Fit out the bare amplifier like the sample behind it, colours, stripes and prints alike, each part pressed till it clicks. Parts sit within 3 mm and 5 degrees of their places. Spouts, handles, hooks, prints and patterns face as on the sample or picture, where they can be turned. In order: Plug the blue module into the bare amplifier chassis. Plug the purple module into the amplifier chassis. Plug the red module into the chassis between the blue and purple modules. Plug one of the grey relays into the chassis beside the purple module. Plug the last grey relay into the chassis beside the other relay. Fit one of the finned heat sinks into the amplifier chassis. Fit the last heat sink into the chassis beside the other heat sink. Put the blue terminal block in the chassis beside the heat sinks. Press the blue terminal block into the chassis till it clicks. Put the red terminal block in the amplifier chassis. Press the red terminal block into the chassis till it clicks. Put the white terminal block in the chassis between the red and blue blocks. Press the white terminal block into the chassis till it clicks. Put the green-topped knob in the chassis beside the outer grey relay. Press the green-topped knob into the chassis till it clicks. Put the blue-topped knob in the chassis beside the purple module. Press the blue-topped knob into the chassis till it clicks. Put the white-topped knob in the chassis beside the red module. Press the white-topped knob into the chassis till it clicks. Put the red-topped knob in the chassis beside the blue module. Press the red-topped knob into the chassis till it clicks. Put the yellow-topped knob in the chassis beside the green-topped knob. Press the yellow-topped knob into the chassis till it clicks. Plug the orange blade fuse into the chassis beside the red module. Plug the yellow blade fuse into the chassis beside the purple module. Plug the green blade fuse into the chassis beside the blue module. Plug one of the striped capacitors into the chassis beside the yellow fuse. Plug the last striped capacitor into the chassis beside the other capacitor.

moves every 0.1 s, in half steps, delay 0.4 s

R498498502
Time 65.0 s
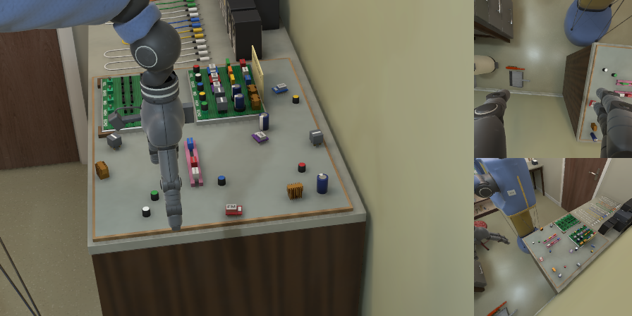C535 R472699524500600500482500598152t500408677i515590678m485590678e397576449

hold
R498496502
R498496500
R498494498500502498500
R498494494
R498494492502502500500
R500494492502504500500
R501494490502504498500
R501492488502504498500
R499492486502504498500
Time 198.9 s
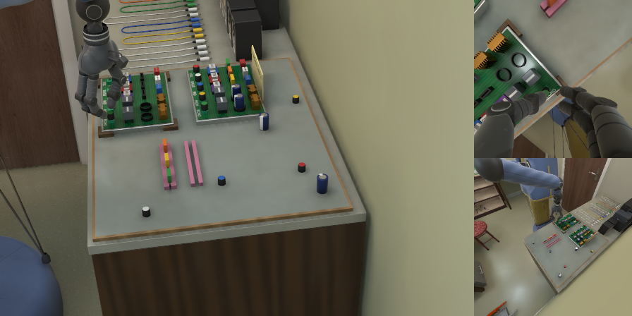C535 R416750667499600499441499419022t500477677i515521678m485522678e421618571

R494530498t500496502
R494528496t500495503
Rt500494504
Rt500493505
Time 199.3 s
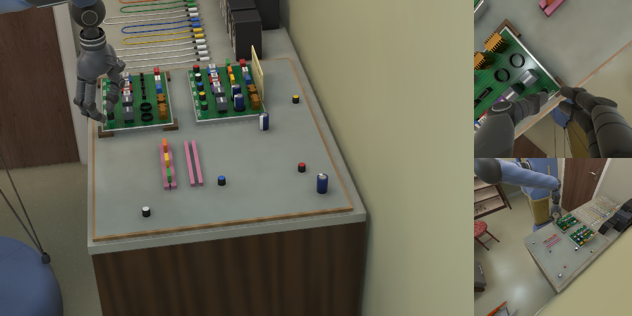C535 R416752667501600501441501419018t500480675i515521678m485522678e421621569

hold
R494524496t500492506
R494508496t500491506
R494492496t500490506
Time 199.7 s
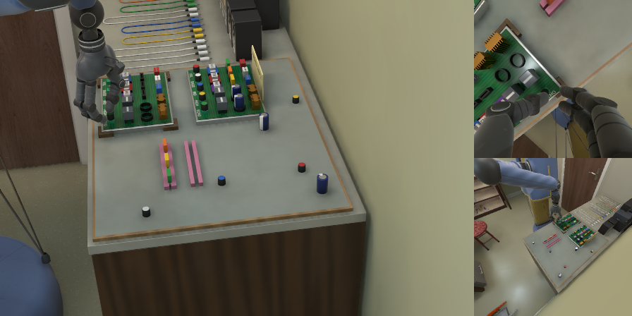C535 R416753667502600503441503419018t500481673i515521678m485522678e421622568

R498488500t500491505
R500484502
R504478500t500499500e492482498
R513476491t500505497
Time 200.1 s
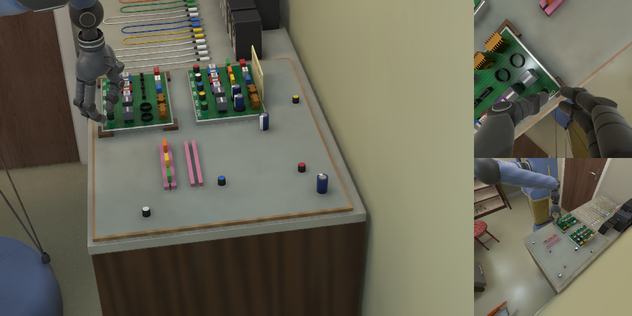C535 R416752667502600503441503419019t500479676i515521678m485522678e420621567

R538484472t500506496
R562494455
R581500440e473512445
R592500433e473510447
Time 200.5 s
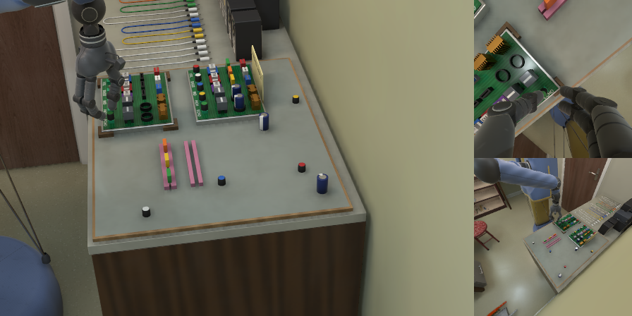C535 R416749666500600501441501419028t500471681i515521678m485522678e419618568

R596498431e475512451
R596498431e478512459
R596496431e482512467
R598496431e485510475
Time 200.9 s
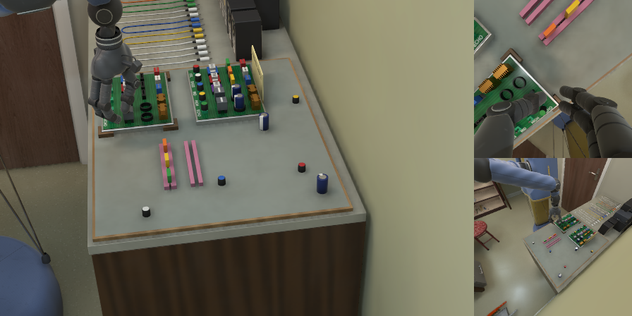C535 R429747656499600500441500419022t500477677i515521678m485522678e414619558

R598498431e491510482
R598498431e497510490
R598496431498498498500
R594500433
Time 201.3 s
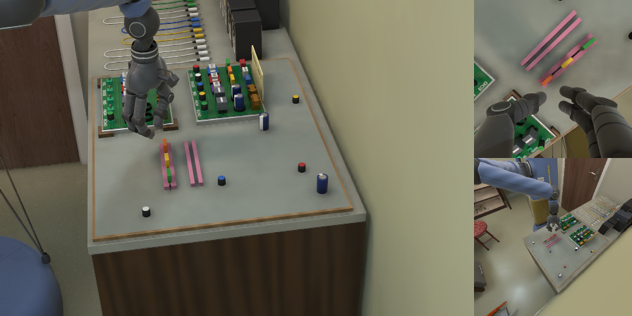C535 R451747641499600501441500419022t500477677i515521678m485522678e409621549

R585510440
R573520448
R548518466
R523512487e508508506
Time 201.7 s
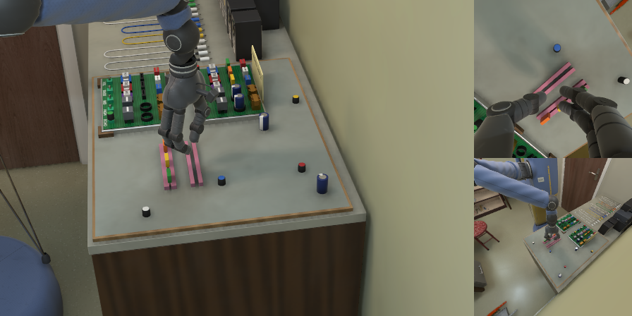C535 R473747624499600501441500419022t500477677i515521678m485522678e408622547

R506504498
hold
hold
hold
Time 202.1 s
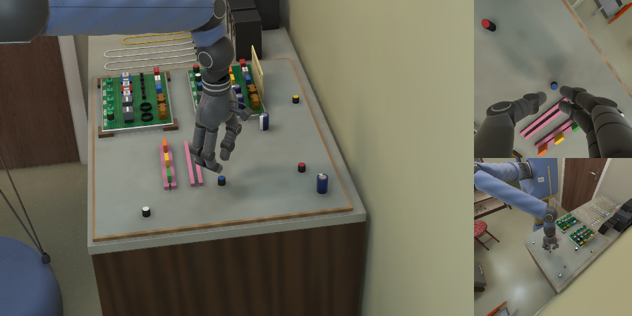C535 R489751613499600500442500419022t500477677i515521678m485522678e410626548

R498512502500500498500
R498526504
R496534504
R498534504498498498500
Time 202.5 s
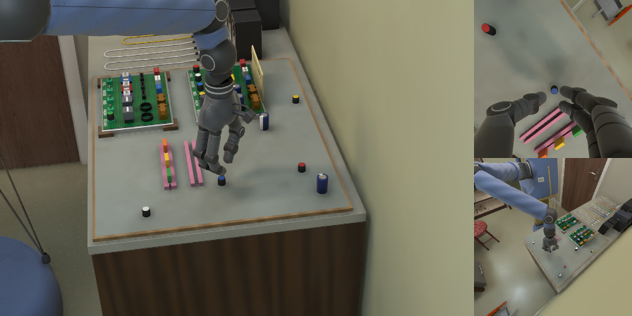C535 R490752612500600500442500419022t500477677i515521678m485522678e411626548

R498526502
R498518502
hold
R498500502
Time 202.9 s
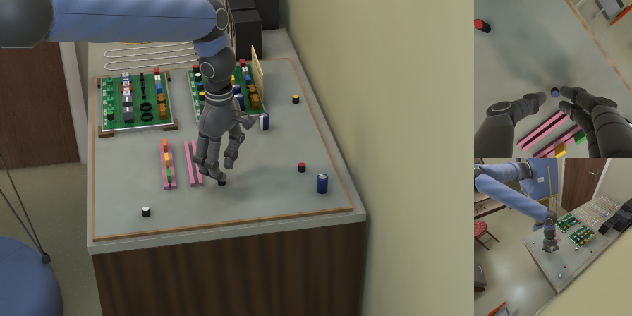C535 R490757612500600500442500419022t500477677i515521678m485522678e412629548

hold
R498496502
hold
hold
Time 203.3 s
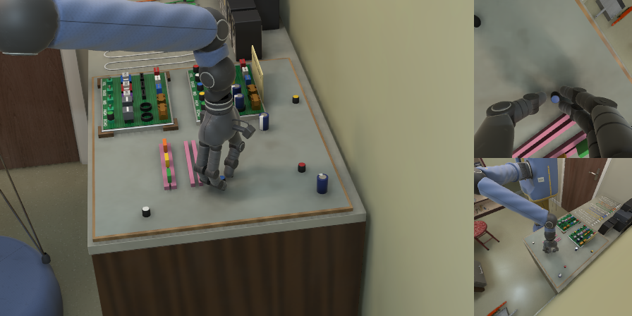C535 R490762612501600499442500418022t500477677i515521678m485522678e413631548

Rt500505500i500496500m500496500
hold
Rt500505500i500496500m500496500
Rt500505500i500496500m500495500
Rt500505500i500496500
Rt500505500i500496500m500495500
Rt500501500i500496500m500495500
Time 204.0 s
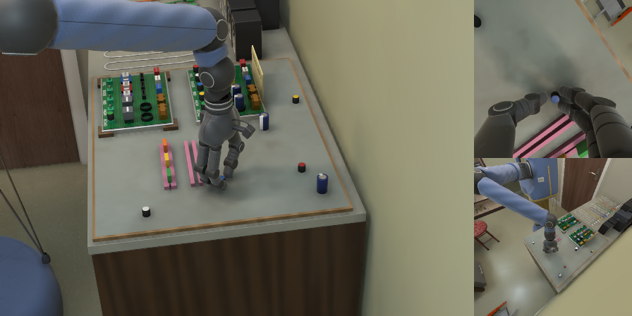C535 R490762612501600499442500418016t500481677i515519678m485519678e413631548

Rt500499500i500495500m500499500
Ri500495500
Ri500494500m500501500
Rt500502499i500499499m500499499
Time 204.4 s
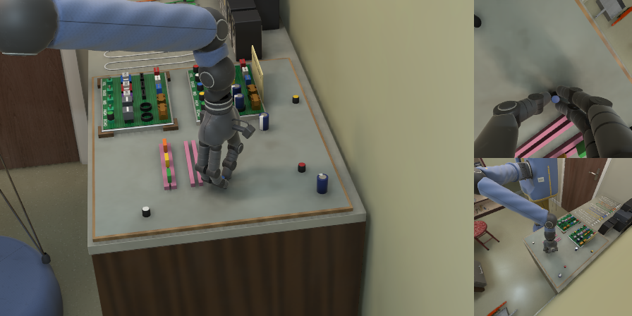C535 R490762612501600499442500418007t500485677i515515678m485515678e413631548

Rt500505498i500497498m500496499
Rt500508497i500496497m500494498
Rt500509497i500494498m500493498
R498492502t500506498i500496499m500496499
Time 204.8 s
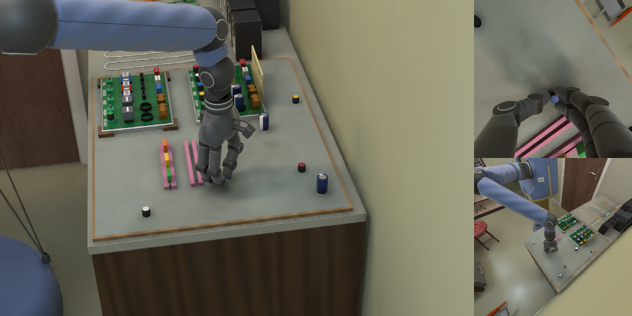C535 R490762612501600499442500418007t500484677i515512679m485514678e413631548

R496482504t500505498
R489464513m500495498
R475442527e492470504
R455436548e493464510
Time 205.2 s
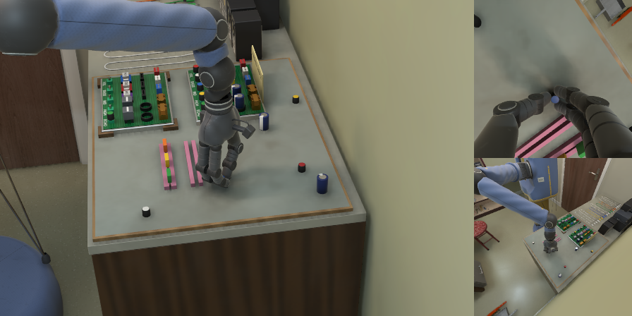C535 R490762612501600499442500418004t500486676i515511678m485513678e413631548

R436446573500500502500
R425468586t500506498i500495498
R421486590498500504500t500507497m500494498
R417496592e522494537
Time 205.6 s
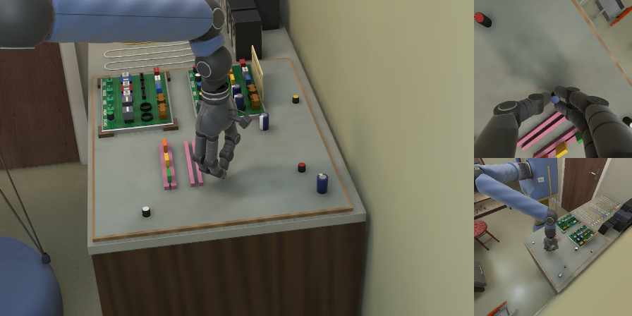C535 R487755615501600499442500418004t500486677i515511678m485513678e411627548

R417500592t500508497i500495498m500493498e522494539
R417498592500502502500
R417498592m500493497
R417498592500500504500
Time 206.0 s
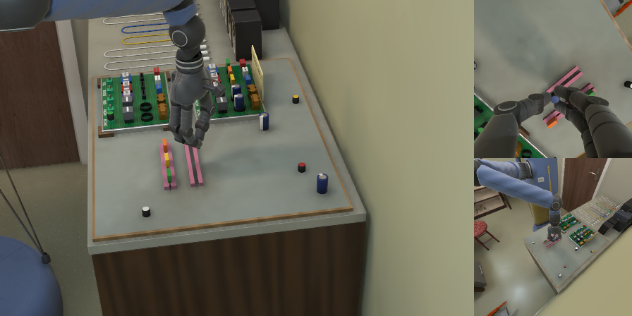C535 R472747632501600499442499418004t500486677i515511678m485513678e412622552

R419498592e531496564
R419498594498500502500
R417498594
R419498592500500502500t500507497m500494498
